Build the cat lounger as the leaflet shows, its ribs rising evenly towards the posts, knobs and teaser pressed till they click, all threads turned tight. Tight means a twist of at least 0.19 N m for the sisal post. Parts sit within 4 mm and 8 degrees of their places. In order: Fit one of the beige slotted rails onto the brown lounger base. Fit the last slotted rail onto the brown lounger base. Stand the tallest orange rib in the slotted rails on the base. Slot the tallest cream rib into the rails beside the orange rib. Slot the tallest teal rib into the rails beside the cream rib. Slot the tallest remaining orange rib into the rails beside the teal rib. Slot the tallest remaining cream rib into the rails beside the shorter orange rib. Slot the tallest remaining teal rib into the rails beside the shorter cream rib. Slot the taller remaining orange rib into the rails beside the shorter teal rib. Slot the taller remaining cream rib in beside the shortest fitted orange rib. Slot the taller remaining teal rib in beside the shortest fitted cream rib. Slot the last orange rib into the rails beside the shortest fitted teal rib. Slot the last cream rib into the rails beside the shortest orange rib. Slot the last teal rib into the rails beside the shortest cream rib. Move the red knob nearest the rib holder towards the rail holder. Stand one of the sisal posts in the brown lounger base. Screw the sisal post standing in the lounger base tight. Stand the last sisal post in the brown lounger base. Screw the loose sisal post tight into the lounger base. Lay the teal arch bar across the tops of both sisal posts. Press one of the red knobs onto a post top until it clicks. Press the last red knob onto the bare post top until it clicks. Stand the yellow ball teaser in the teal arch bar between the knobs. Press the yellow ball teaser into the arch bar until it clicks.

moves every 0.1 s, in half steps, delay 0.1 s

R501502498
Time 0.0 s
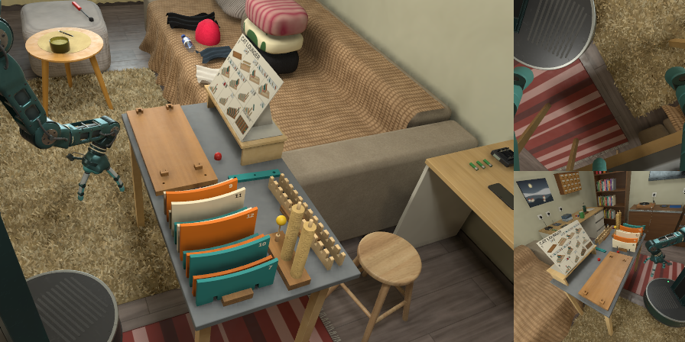C541 R387803554500600500558500582148t500416653i573542653m427542653e362718519

R501502498502504501500
R503502499503512499500
R503502499504522500500
R503502499507530500500
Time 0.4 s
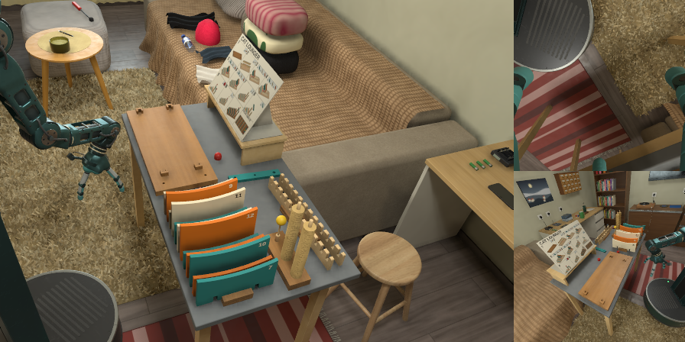C541 R387803554500600501562499578148t500416653i573542653m427542653e362718518

R505500499509534501500
R505498499509536501500
R507496500509538501500
R507494500509538501500
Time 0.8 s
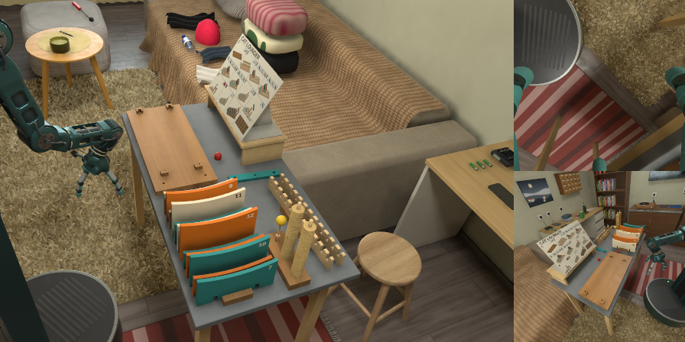C541 R388802554501600506579495561148t500416653i573542653m427542653e362719515

R512490500509536501500
R513484501509536501500
R516480500510536499500
R519476499512536500500
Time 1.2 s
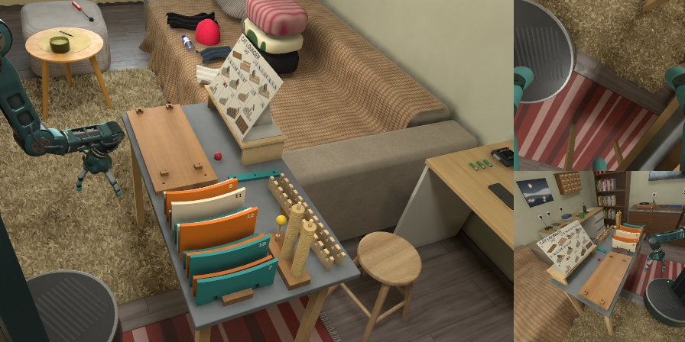C541 R390799555503599512593493537148t500416653i573542653m427542653e360720512

R522472499512536500500
R522468499511536497500
R526464499511536497500
R528462500511536497500
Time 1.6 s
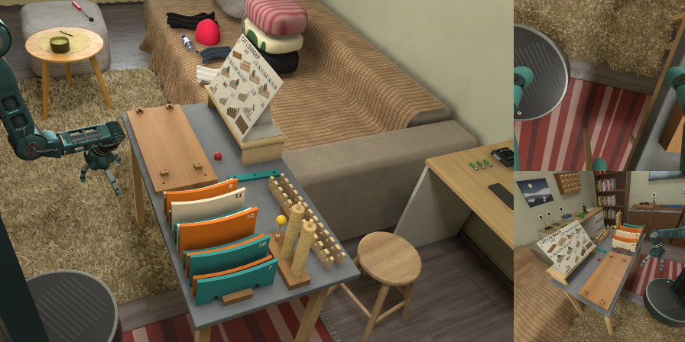C541 R394793556508598518599490511148t500416653i573542653m427542653e357720508

R531460499511536497500
R531460499511536497500
R531458499511536497500
R531458502510536499500
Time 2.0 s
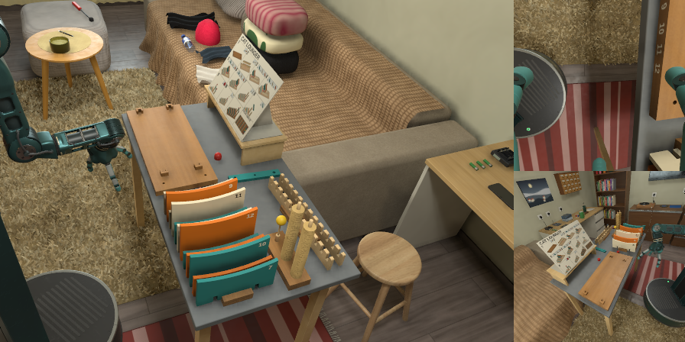C541 R401784556515596522598488484148t500416653i573542653m427542653e354721505

R532460500512536500500
R534460501512536500500
R531462502510536499500
R533462503510536499500
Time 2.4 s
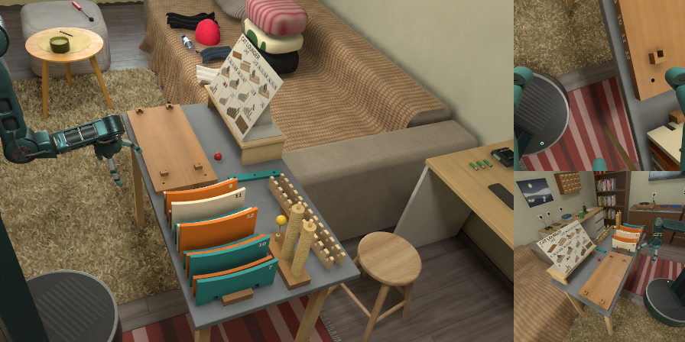C541 R407775557522594525591490459148t500416653i573542653m427542653e353721504

R533464503509536501500
R533464503511538502500
R535466504511538502500
R533466503510536503500
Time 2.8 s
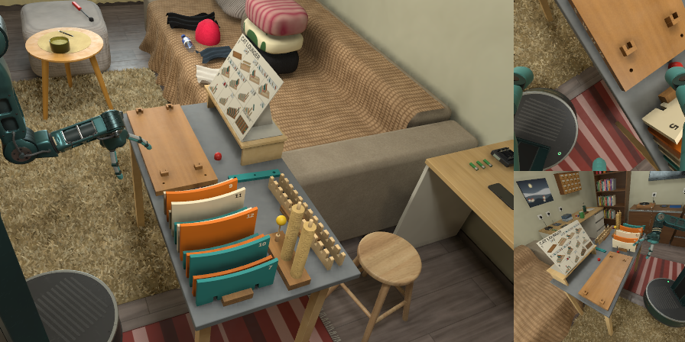C541 R414767558527593524576495435148t500416653i573542653m427542653e353721504

R534464506508536502500
R534464506509536501500
R535462507509536501500
R536460505509536501500
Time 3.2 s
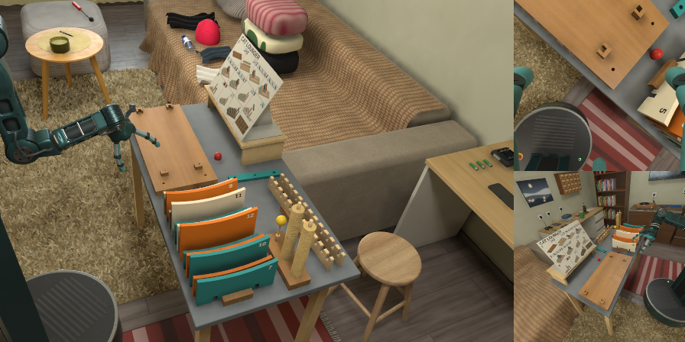C541 R421759559532592522557500418148t500416653i573542653m427542653e354721504

R538456506510538499500
R538454506510538499500
R536456505510536499500
R533458503510534499500
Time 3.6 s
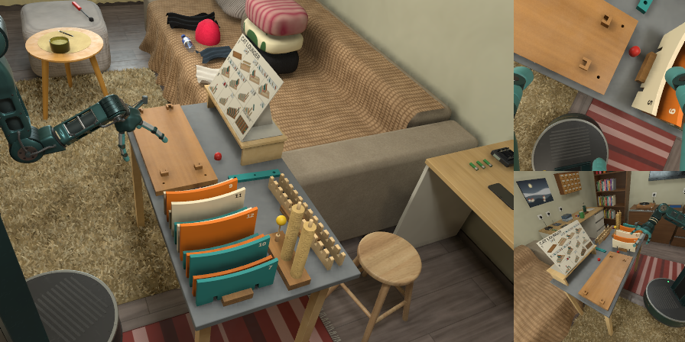C541 R429749561537591519533506406148t500416653i573542653m427542653e357720505

R528466503508528498500t500506500i495497500m505497500
R520476502505522499500t500512500i490494500m510494500
R512488500503514499500t500511500i490494500m510494500
R505496499t500509500i491495500m509495500
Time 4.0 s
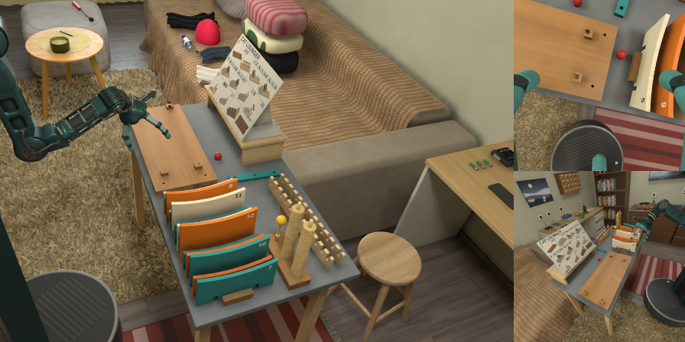C541 R434743562541590516515511402133t500425653i565537653m435537653e359720507

Rt500506500i491495500m509495500
Rt500505500i491495500m509495500
Rt500505500i491495500m509495500
Rt500507500i491495500m509495500
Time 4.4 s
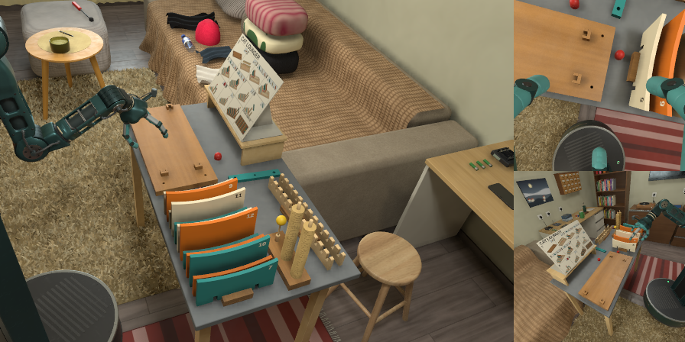C541 R435742561542590516514511402111t500434653i554531653m446531653e359720507

Rt500508500i490494500m510494500
R501504498t500508500i490494500m510494500
Rt500508500i490494500m510494500
Rt500508500i490494500m510494500
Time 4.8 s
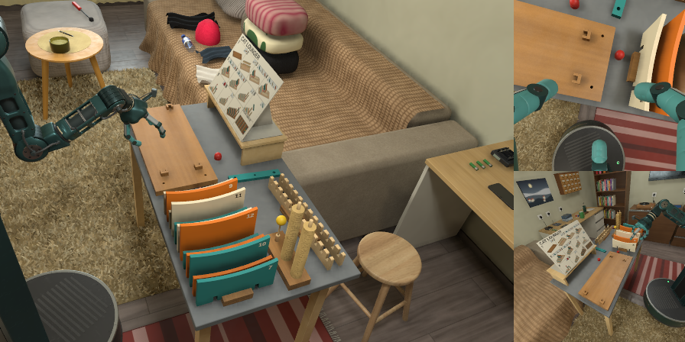C541 R435742561542590516514511402087t500443653i542525653m458525653e359720507

R501504498t500508500i489494500m511494500
Rt500510500i489494500m511494500
Rt500512500i489494500m511494500
Rt500512500i495497500m505497500
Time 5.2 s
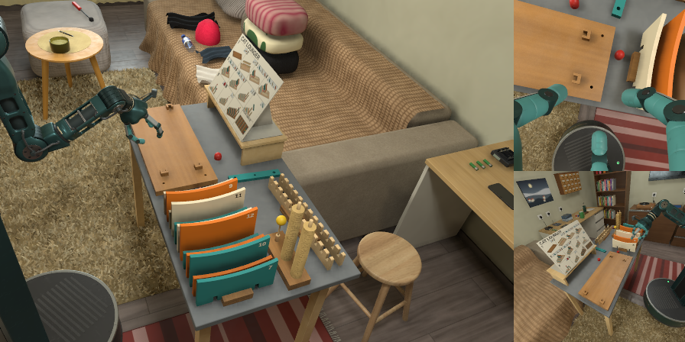C541 R435743561542590516514511402059t500455653i530517653m470517653e359720507

Rt500513499i495497499m505497499
Rt500513499
Rt500505498i490494497m510494497 B500500494
Rt500501500i499499500m501499500 B500500483
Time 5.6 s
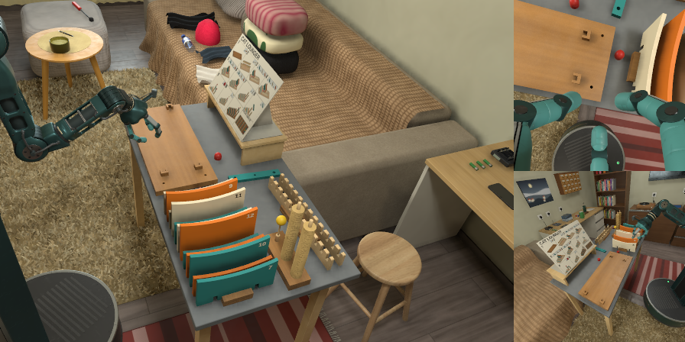C541 R435743561542590516514511402039t500471652i524514652m476514652e359720507

Rt500501500i499500500m501500500 B500500468
R502502497t500510498i491495496m509495496 B500500454
Rt500500501i502501501m498501501 B500500443
R507502492t500500501i500500501m500500501 B500500434
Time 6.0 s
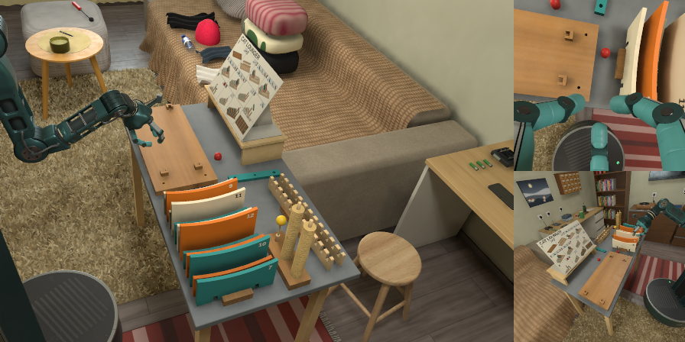C541 R441743552543589511504511401025t500476651i517510650m483510650e361720505

R510504492i506504502m494504502 B500500427
B500500422
B500500421
B500500422
